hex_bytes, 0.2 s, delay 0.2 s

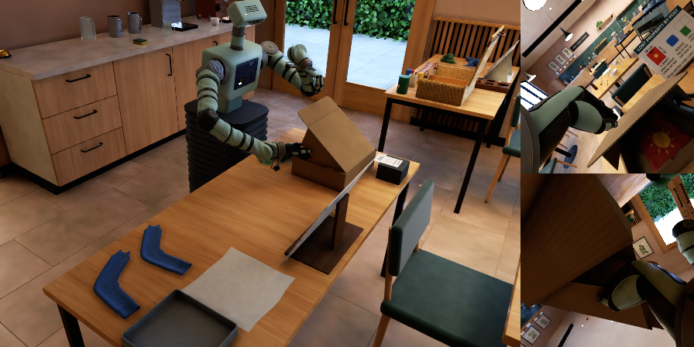R 241 823 1631, 88 -11 -46, 47 0 89, 0, tips 12 33 103, 16 42 104, 3 42 105. L 268 622 1829, 14 96 -25, -72 27 64, 0, tips 12 -35 104, 18 -42 105, 4 -42 105. Base. Camera 968, 1 50 87, 100 -2 0

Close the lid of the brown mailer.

800800800800800800FFE8008008008008008008008008009887808747B67D3885FEB800800800800800800800800800800800800
